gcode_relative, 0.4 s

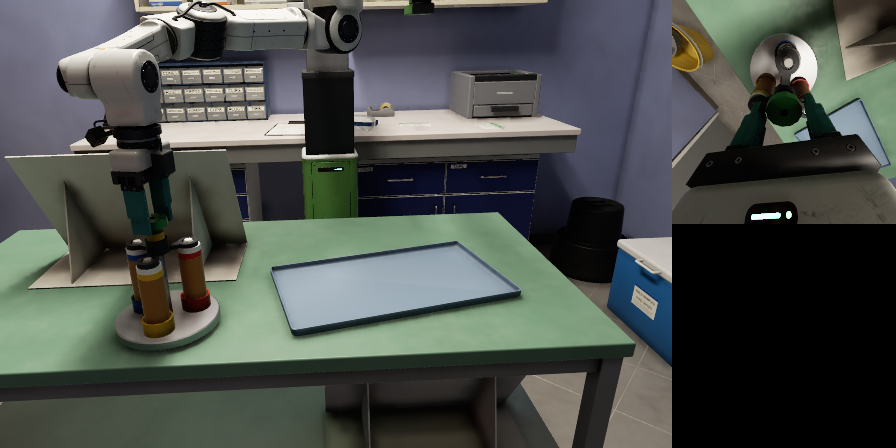R 891 -337 195, 0 0 -100, -96 27 0, 54. Base. Camera 1651 -84 470, -93 5 -36, 7 100 -2

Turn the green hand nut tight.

G91 G1 X-0.1 Y-0.3 Z-0.6 A0.1 B0.0 C46.6 S53.9
